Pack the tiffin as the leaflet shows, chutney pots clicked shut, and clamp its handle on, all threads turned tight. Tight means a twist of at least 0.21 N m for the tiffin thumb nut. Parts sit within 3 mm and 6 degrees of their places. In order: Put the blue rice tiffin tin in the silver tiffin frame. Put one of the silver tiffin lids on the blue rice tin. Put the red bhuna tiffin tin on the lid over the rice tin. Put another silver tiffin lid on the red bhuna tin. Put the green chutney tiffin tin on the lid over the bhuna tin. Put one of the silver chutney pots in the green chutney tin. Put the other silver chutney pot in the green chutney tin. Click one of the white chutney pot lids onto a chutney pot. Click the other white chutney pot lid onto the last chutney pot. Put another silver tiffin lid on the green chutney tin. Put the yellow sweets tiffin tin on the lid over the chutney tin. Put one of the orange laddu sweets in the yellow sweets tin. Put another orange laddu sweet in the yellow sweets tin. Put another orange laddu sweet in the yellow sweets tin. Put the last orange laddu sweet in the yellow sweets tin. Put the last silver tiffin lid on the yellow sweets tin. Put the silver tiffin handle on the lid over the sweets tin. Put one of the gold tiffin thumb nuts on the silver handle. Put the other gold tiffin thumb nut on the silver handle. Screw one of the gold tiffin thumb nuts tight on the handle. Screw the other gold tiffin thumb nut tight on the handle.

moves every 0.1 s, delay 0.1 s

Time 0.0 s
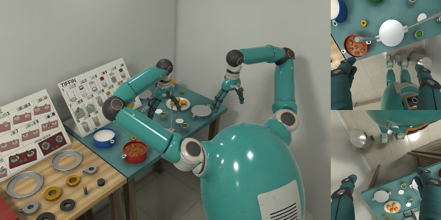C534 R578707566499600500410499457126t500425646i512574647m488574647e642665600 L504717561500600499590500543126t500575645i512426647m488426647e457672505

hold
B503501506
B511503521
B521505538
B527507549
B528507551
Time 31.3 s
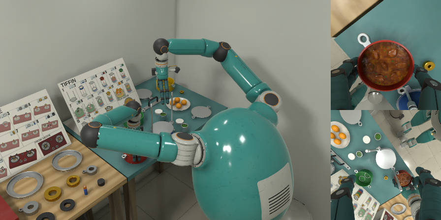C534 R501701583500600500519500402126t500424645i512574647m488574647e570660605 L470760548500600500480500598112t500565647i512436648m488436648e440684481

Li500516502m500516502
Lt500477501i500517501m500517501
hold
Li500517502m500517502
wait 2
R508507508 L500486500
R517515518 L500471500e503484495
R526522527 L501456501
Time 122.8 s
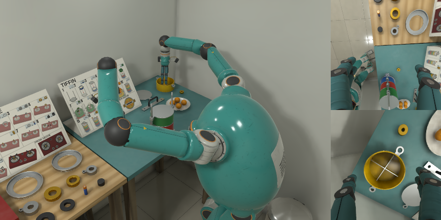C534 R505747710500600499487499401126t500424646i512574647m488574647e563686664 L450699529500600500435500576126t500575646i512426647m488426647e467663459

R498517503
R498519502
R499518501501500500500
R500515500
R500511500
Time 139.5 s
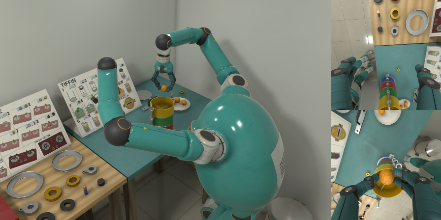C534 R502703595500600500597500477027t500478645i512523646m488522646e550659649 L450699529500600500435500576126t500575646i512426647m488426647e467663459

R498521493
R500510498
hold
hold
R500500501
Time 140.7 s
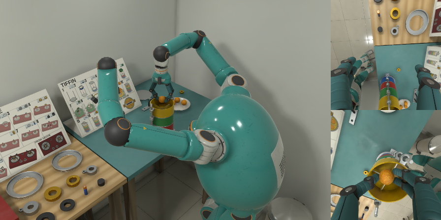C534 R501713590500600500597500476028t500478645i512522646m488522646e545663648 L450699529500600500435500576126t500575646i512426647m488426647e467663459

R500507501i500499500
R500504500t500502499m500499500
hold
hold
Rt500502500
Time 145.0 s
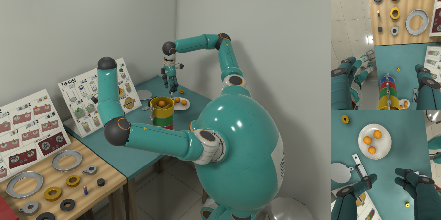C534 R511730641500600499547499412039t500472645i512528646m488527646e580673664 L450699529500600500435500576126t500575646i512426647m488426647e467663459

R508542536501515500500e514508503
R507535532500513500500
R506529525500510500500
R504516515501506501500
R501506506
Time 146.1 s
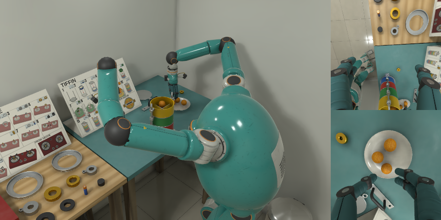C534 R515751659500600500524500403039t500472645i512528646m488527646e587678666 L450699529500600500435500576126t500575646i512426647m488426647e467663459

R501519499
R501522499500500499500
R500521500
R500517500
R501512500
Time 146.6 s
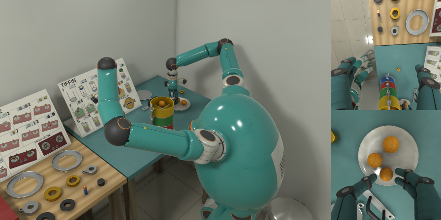C534 R515760659501600500523500403039t500472645i512528646m488527646e585681666 L450699529500600500435500576126t500575646i512426647m488426647e467663459

R501506500
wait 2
Rt500504500i500497500m500496500
Ri500496500m500495500
Rt500504500i500496500
Rt500504500i500496500m500495500
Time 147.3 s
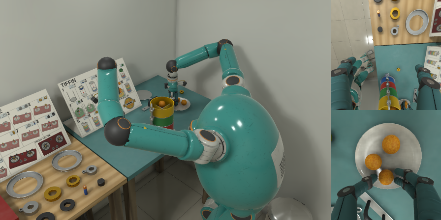C534 R515763659500600500524500403034t500474645i512526646m488524646e585682666 L450699529500600500435500576126t500575646i512426647m488426647e467663459

Rt500504500i500496500m500497500
Rt500501500i500501500m500499500
Rt500503499i500499500m500497499
Rt500504499
Rt500505499i500497500m500495499
hold
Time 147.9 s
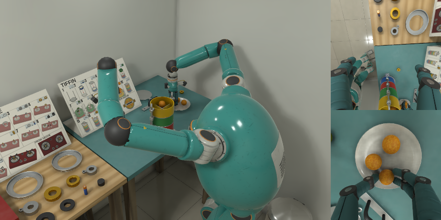C534 R515763659500600500524500403028t500477645i512522646m488522647e585682666 L450699529500600500435500576126t500575646i512426647m488426647e467663459

Ri500497499
Rt500505499i500497499m500494499
hold
R499498500
R499486497
R497471493
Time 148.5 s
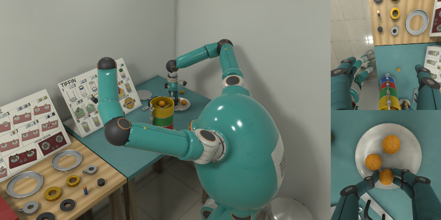C534 R515762659501600500523500403027t500477646i512521646m488522647e585682666 L450699529500600500435500576126t500575646i512426647m488426647e467663459

R494461481
R491456468e492486496
R489455462500499500500e486484495
R488455460
R488455461
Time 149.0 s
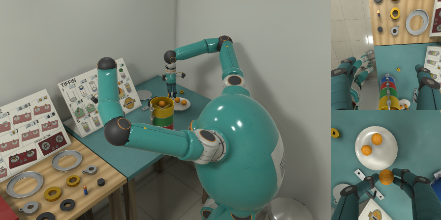C534 R511741646500600500524500403027t500477646i512521646m488522647e582675665 L450699529500600500435500576126t500575646i512426647m488426647e467663459

R489455462
R488454461499499500500
R488455460e474479487
R489456461
R488456460500499500500
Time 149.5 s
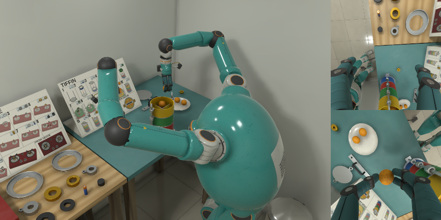C534 R505716624500600500526500403027t500477646i512521646m488522647e569666660 L450699529500600500435500576126t500575646i512426647m488426647e467663459

R487464456
R487476452e467481476
R487501451500499500500e467487476
R487522452
R489529458499499500500
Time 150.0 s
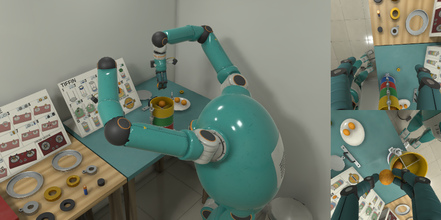C534 R498702599500600501527501404027t500477646i512521646m488522647e552656648 L450699529500600500435500576126t500575646i512426647m488426647e467662459

R491524467
R495515480
R498507491
hold
hold
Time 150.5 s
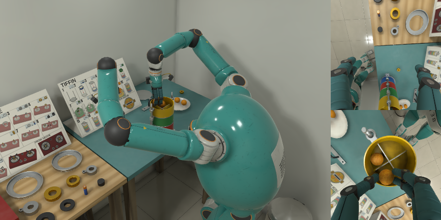C534 R494712584500600500528500404027t500477646i512521646m488522647e540658641 L450699529500600500435500576126t500575646i512426647m488426647e467663459

hold
hold
R501503499t500504499i500499500m500496499
R502507498500499500500t500503499
R502508499
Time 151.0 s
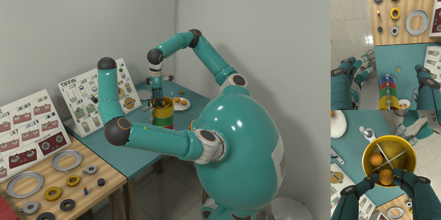C534 R494713583500600500528500404027t500477646i512522646m488522647e540659642 L450699529500600500435500576126t500575646i512426647m488426647e467663459

R500507500i500499500m500497499
R500504500t500503499i500499500
R500502500t500502499i500499500
Ri500499500
hold
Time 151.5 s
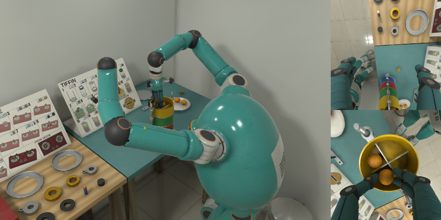C534 R494716583500600500529500404028t500477646i512522647m488522647e539660642 L450699529500600500435500576126t500575646i512426647m488426647e467663459

Ri500500499m500498499
Rt500501500i500500499m500499500
Rt500499500i500501500m500501500
Rt500498500i500502500m500502500
Rt500498500i500503501m500502500
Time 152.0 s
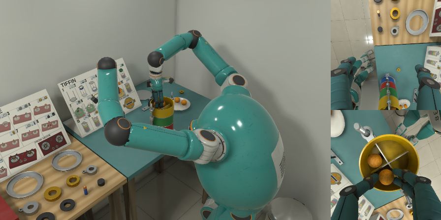C534 R494716583500600500529500404029t500476646i512523646m488523647e539660642 L450699529500600500435500576126t500575646i512426647m488426647e467663459

Ri500502500
hold
Rm500501500
hold
Rm500501500
hold
Rm500501500
hold
Rt500504500i500496500m500495500
R499500500500499500500t500512500i500489500m500487500
R499501501500497500500t500512500i500489500e502496499
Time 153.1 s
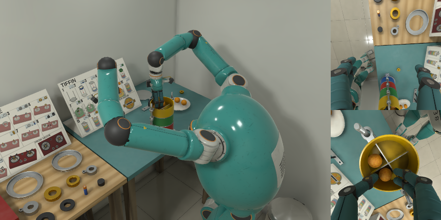C534 R494716583500600500529500404032t500475646i512524646m488524647e540660642 L450699529500600500435500576126t500575646i512426647m488426647e467663459

R499501501500497500500t500508500i500489500m500494499e500499499
R498500501500497500500t500505500i500495500m500495499e500500500
R498500501500497500500t500501500i500500499m500498500e499501500
R498500500500497500500t500501499i500501499m500497499
R499501500t500501499i500501500
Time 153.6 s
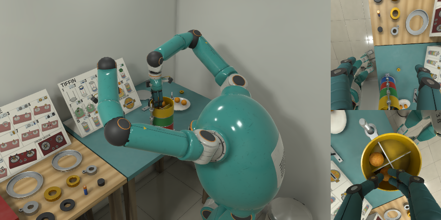C534 R494716584500600500534500406008t500487646i512512646m488513647e540659642 L450699529500600500435500576126t500575646i512426647m488426647e467663459

hold
R499500499
R497500498
hold
Rm500499500
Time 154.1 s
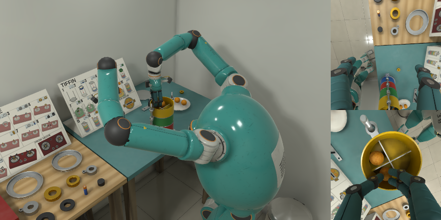C534 R493716583500600500535500406008t500487645i512513646m488512646e539660641 L450699529500600500435500576126t500575646i512426647m488426647e467663459

hold
hold
R501486503500502500500
R504473509500505500500m500500499
R512469524501507501500t500493500i500507500m500507500
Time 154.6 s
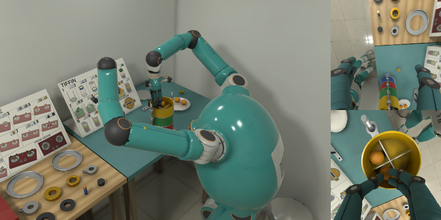C534 R493714584500600500534500406008t500488645i512513646m488511646e539659641 L450699529500600500435500576126t500575646i512426647m488426647e467663459

R520473540501508500500t500484500i500515500m500516500e537494522
R525479550500508500500i500513500m500515501e545497525
R526489552500509499500
R525507548500509499500t500496500
R523526545500509500500
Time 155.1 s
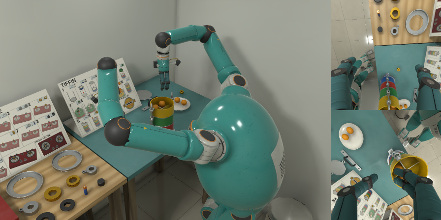C534 R504701605500600500519500402036t500473645i512526646m488526646e559657652 L450699529500600500436500576126t500575646i512426647m488426647e467663459

R521536543501508500500
R521539542501508499500
R521540541500508499500e539516511
R521540540500508500500
R522540540501508500500
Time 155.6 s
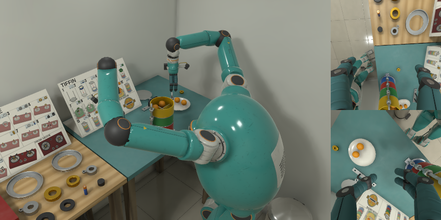C534 R516720629500600500503500400038t500471645i512527646m488527647e582668662 L450699529500600500435500576126t500575646i512426647m488426647e467663459

R522540540501508500500
R521539540500508500500
R520539540500508500500
R518534535501507500500
R515527528501506500500
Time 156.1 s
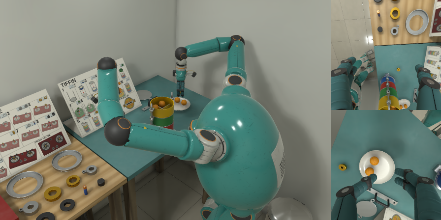C534 R528742651500600500487500401038t500471645i512527646m488527647e600675663 L450699529500600500435500576126t500575646i512426647m488426647e467663459

R508516516
R503507506500501500500
R501501502
R500500501
R500500500
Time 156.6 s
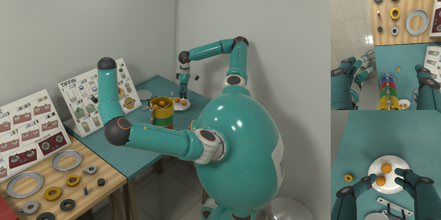C534 R532750660500600500482500402038t500471645i512527646m488527647e604677663 L450699529500600500435500576126t500575646i512426647m488426647e467663459

hold
hold
hold
R500509499
R501519499
R501522499
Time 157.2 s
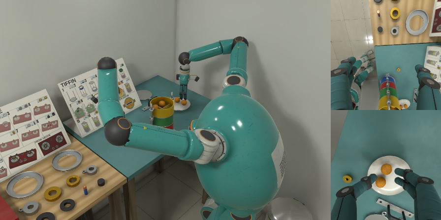C534 R532753659500600500482500402038t500471645i512527646m488527647e604677663 L450699529500600500435500576126t500575646i512426647m488426647e467663459

R501521500
R501517500
R500512500
R500506499
R500502500
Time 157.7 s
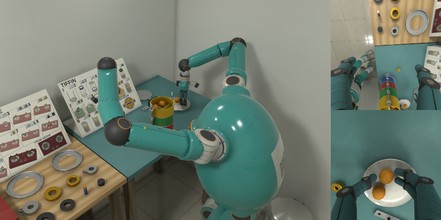C534 R532762659500600500482500402038t500471645i512527646m488527647e601679664 L450699529500600500435500576126t500575646i512426647m488426647e467663459

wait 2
Rt500503500i500496500m500496500
Rt500504500m500495500
Ri500496500m500495500
Rt500504500i500496500m500495500
Rt500504500i500496500m500497500
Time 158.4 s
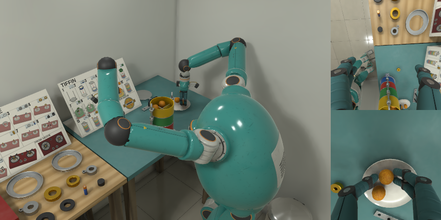C534 R532762659500600500482500402031t500475645i512523646m488523647e601679664 L450699529500600500435500576126t500575646i512426647m488426647e467663459

Rt500501500i500499500m500498500
Rt500503499i500498499m500496499
hold
Rt500505499i500497500m500495499
Ri500497500
hold
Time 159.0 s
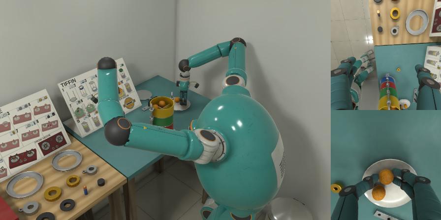C534 R532762659500600500482500402028t500476645i512521646m488521647e601679664 L450699529500600500435500576126t500575646i512426647m488426647e467663459

hold
R498486498500505500500
R496472494500511500500
R489464482501517501500
R481461471501520500500
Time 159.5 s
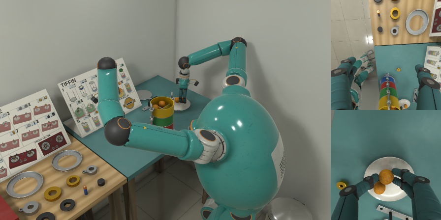C534 R531756658500600500474500403027t500477645i512521647m488521647e602678664 L450699529500600500435500576126t500575646i512426647m488426647e467663459

R477460466500521500500e476491501
R477461464500522500500
R478461464500522500500
R478460464499522500500
R477460465499521500500
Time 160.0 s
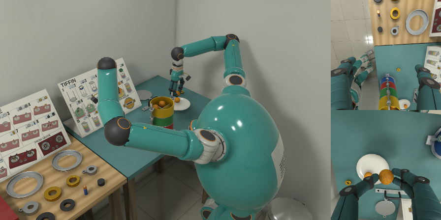C534 R520734640500600501438501422027t500477645i512521647m488521647e590673664 L450699529500600500435500576126t500575646i512426647m488426647e467663459

R477461465500521500500e465481491
R477461465500522500500e464478487
R478460463500523500500e463478484
R479464460500523501500e465479482
R480471457500524501500e465477477
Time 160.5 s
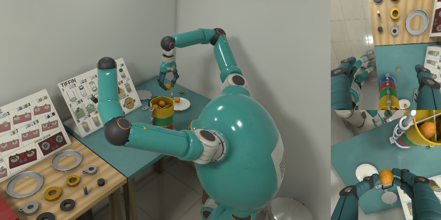C534 R508712620500600500411500454027t500477645i512521647m488521647e570662658 L450699529500600500435500576126t500575646i512426647m488426647e467663459

R484482452500526500500
R489493446500527500500
R495508445500526501500
R500518448500524501500e475488476
R503521457499519500500e480490478
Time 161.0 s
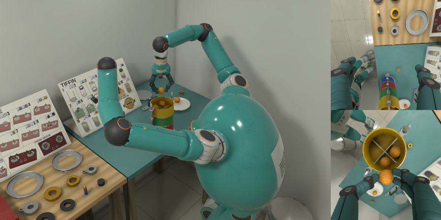C534 R500705592500600501400500501027t500477645i512521647m488521647e551652645 L450699529500600500435500576126t500575646i512426647m488426647e467663459

R503518467499515501500
R502511481499509501500
R501504492
R500502498500501500500
hold
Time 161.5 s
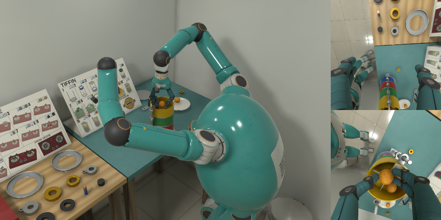C534 R501712577500600500403500524027t500477645i512521647m488521647e544649637 L450699529500600500436500576126t500575646i512426647m488426647e467663459

hold
hold
R501503500499500500500t500504499i500498499m500496499
R501507500t500503499i500499499m500497499
R500508500i500499500
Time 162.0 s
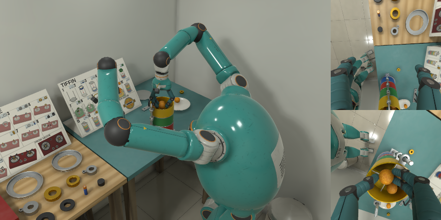C534 R501713577500600500403500524027t500477645i512521646m488521647e544649637 L450699529500600500435500576126t500575646i512426647m488426647e467663459

R500507499t500502499
Ri500499500
R500501500t500502500m500498499
hold
Rt500502500
